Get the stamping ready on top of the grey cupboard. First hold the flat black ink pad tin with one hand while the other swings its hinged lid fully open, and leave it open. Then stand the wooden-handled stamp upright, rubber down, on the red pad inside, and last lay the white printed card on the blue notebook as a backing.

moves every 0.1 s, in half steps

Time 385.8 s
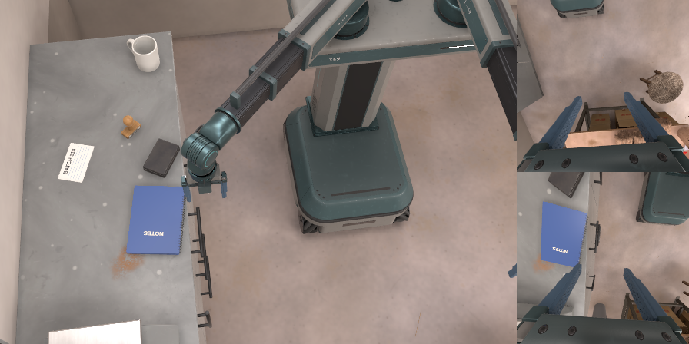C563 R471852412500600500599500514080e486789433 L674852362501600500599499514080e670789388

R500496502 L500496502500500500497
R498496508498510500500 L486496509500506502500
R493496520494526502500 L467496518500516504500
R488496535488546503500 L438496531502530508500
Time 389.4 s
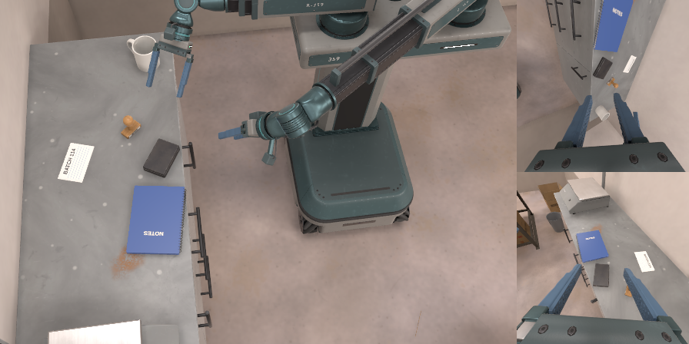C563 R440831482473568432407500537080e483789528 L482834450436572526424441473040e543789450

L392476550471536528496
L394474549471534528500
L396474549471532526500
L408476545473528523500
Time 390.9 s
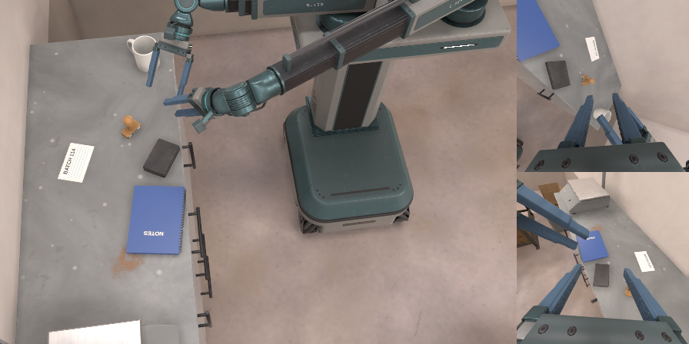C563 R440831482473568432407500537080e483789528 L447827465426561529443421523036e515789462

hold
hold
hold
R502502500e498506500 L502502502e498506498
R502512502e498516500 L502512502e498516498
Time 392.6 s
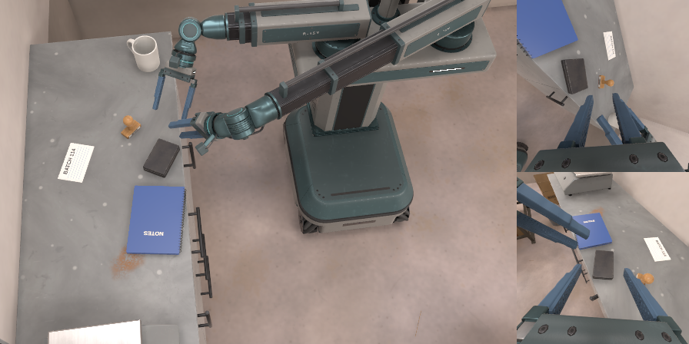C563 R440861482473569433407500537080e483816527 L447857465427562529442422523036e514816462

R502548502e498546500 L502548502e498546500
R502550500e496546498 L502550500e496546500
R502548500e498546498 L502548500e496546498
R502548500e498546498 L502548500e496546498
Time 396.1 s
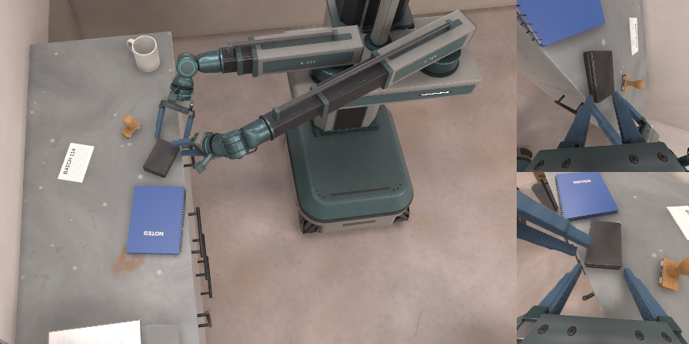C563 R437895478475576440408500538080e478847522 L444888469429564530441423524036e511847464

R497510490510500497500 L488510505498500492500
R500508496510500495500 L492506504496500494500
R500504500 L496502502
hold
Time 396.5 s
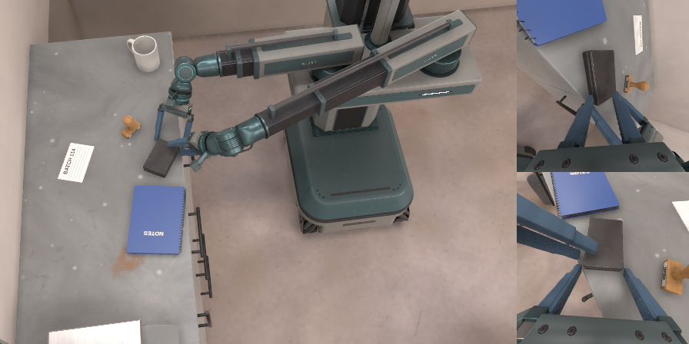C563 R436897477476579444408500538080e476847518 L442889469431567528438426526036e507847465

hold
R502500500500500498460
R502500500500500498460
R502500500500500498460
R502500500500500498460
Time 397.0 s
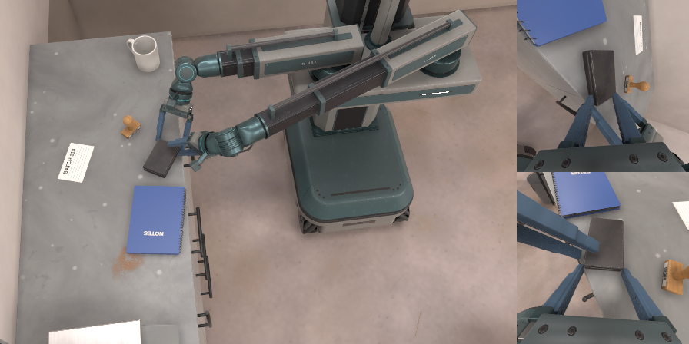C563 R437897477476579444407499538072e477847518 L442889469431567528438426526036e507847465

R498500500500500498490
R498500500500500498490
R498500500500500498490
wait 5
R498498500 L492502502500500498500
R498498500498500500500 L484504505500502496500
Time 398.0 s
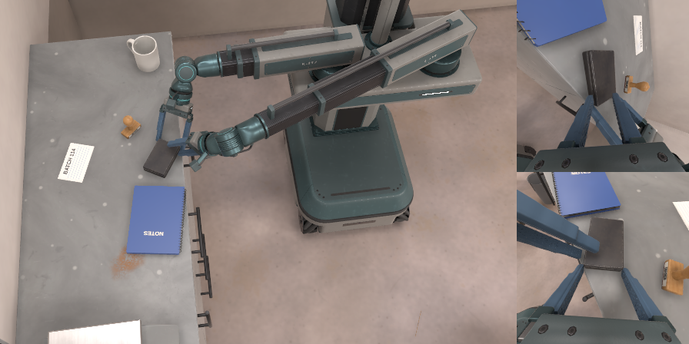C563 R437897477477579444407499538072e477847518 L442889469432567528438426526036e506847465

L480502507
L480496509500500502500
R498498500 L483484511502500508500
L492476508505500512500
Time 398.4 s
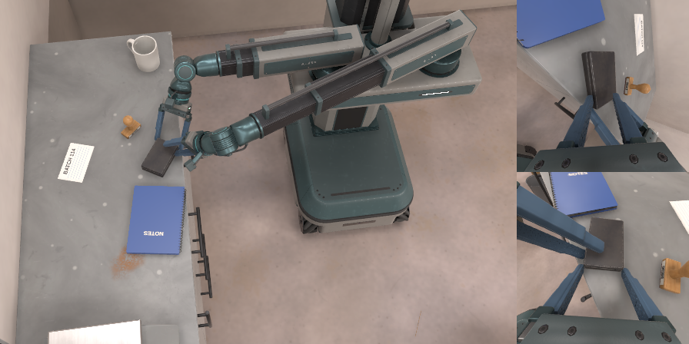C563 R436897478476579443408500539072e476847519 L439890470432568529438426526037e504847465

L506482502504500508500
L514494497502500500500
L516508493498500492500
L508516498495500488500
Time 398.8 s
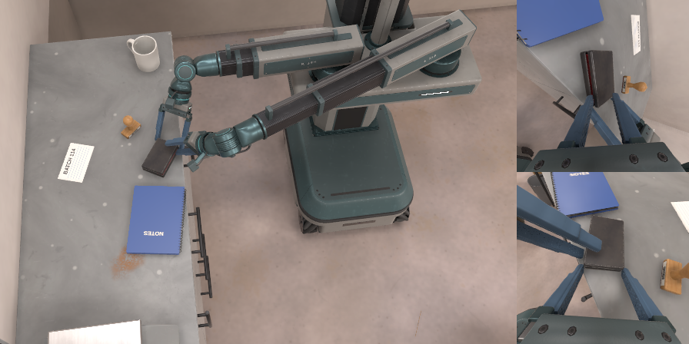C563 R436897478476579443408500538072e476847519 L440889470431566530439425525036e506847465

L498514502495500490500
L492506502
L492494502500500502500
L492484504502500508500
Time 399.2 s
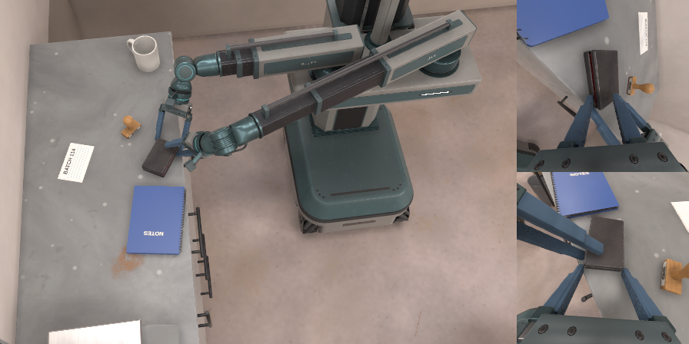C563 R436897478476579443408500538072e476847519 L440891470434570528435429527037e503847465

L488476505505500512500
L482470503507500514500
L484470497507500516500
L486472495505500514500
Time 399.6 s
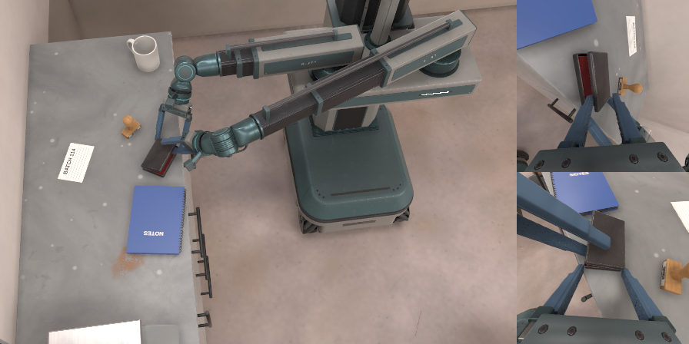C563 R436897478476579443408500538072e476847519 L437887470428563531442422524036e504847464

L490476497505500512500
L492478498505500510500
hold
hold
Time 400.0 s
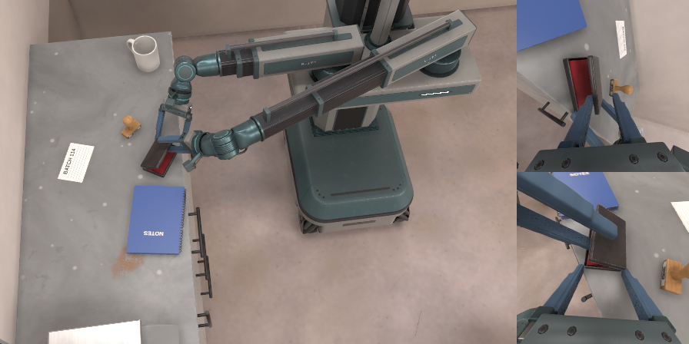C563 R436897478476579443408500538072e476847519 L435883470425557532447418522036e504847463

hold
hold
hold
R504498498500500500510
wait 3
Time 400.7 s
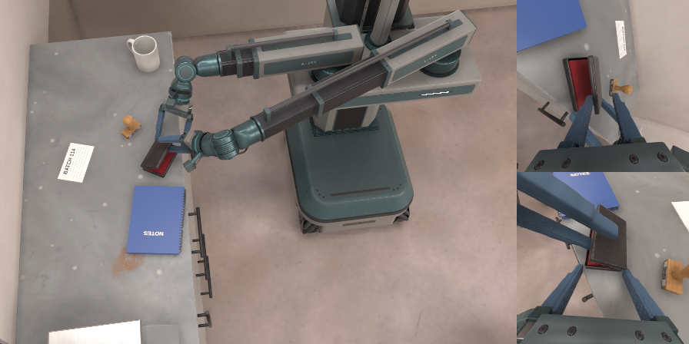C563 R437897477476579443408500538080e477847519 L435883470425557532447418522036e504847463

R498498500
L500496500
R502494506498500500496 L500494498
R511488515494500502500 L498492498500500502500
R523482517490500505474 L496488498502500504500
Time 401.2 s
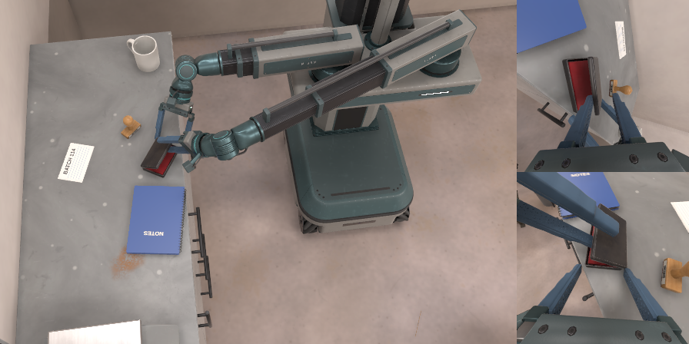C563 R437896478476578442408500538080e478847520 L435883469424557532447418522036e504847463

R530478506488502505500 L494486498502500506500
R530480494488500503460 L494486496502500506500
R528484491490498499469 L494488498
R524488491492498496471 L496492500500500504500
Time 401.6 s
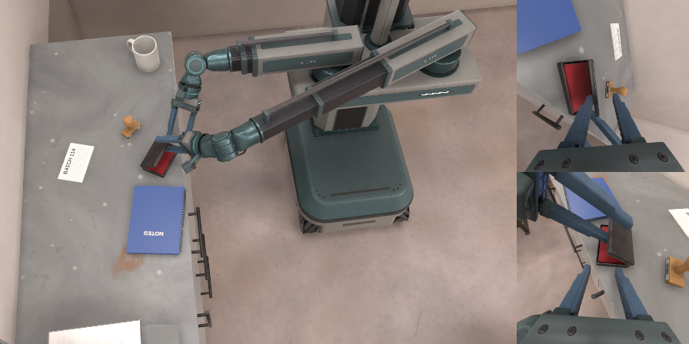C563 R442893479474573437408501538046e484847523 L433881469423554533450416521036e504847462

R522490491492498496500
R516490493494498496500
R508494498498498498500 L502496500
hold
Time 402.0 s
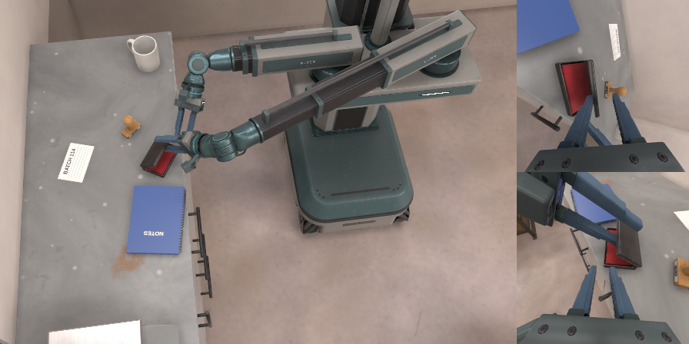C563 R446892477477571433407505537024e486847524 L433881469422553533451415521036e504847462

hold
R502494500500500500492
hold
hold
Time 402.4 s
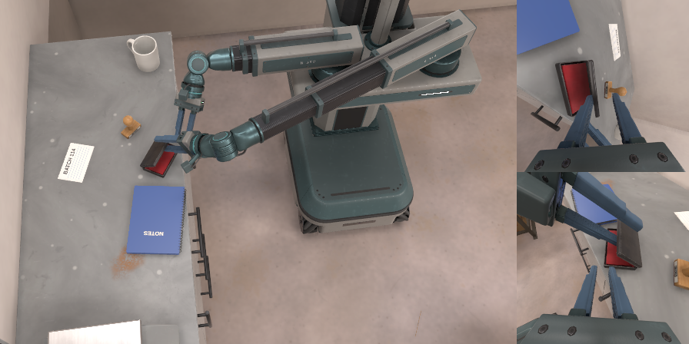C563 R446892477477571433407505537016e486847524 L433881469422553533451415521036e504847462

hold
R498496492500500504500
R493494476502504508500
R492498468504504508500 L502496500
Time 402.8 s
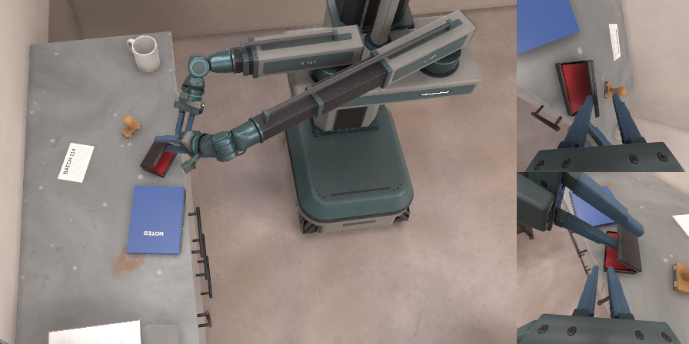C563 R445891475475570434407503538016e486847522 L433881469422553533451415521036e504847462

R495506476508502504500
R495508488508500500500
hold
R500502500502500498484
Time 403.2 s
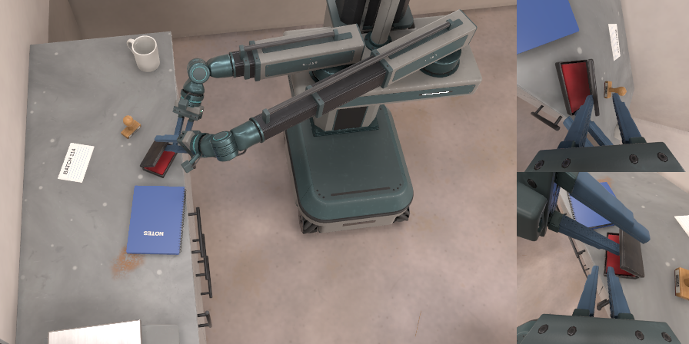C563 R444893472473573437408500539016e486847518 L433880469422553533451415521036e504847462

hold
hold
hold
hold
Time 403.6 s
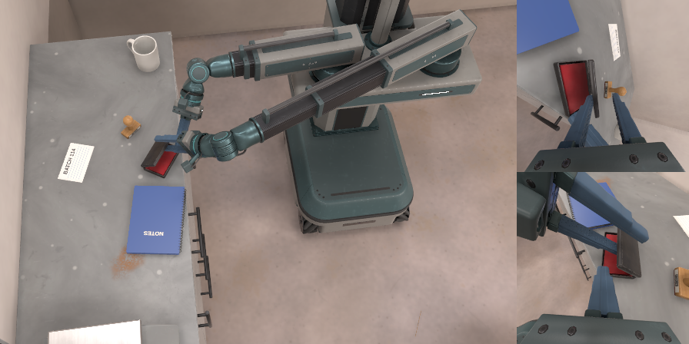C563 R444892472473572436408500539000e486847518 L433880469422553533451415521036e503847462

hold
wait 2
L486486501502500506500
L470476502505500510500
L452476508505500510500
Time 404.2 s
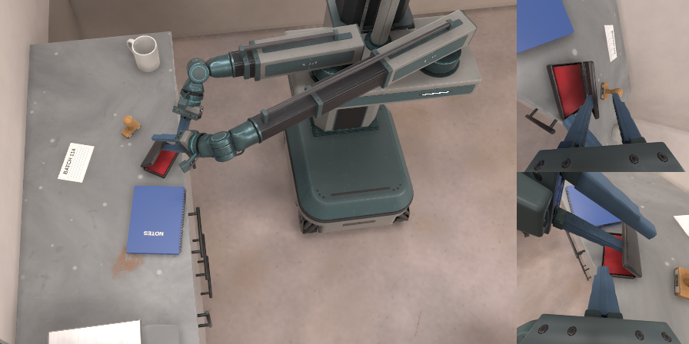C563 R444892472473572436408500539000e486847518 L430878469420550534454413519036e502847461

L441482517504500508500
L435494525502500502500
L437508527498500494500
L447526519493500486500
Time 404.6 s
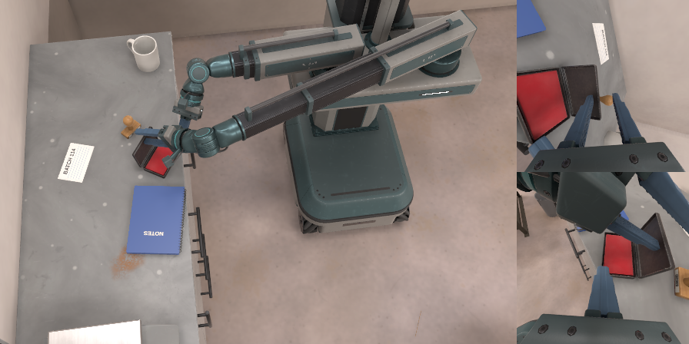C563 R444892472473572436408500539000e486847518 L417877473420548535455412518036e490847464

L460536508491500480500
L476538499491500480500
L486530497493500482500
L494518496
